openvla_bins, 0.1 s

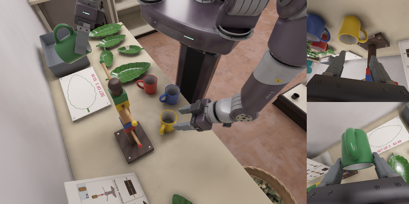R -220 -180 509, -39 70 60, -23 -70 67, 71. L 98 61 605, -64 21 73, -35 77 -53, 60. Base. Camera 694, -2 -56 -82

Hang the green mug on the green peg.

135 131 129 135 118 119 166 128 128 128 128 128 128 162 128 128 128
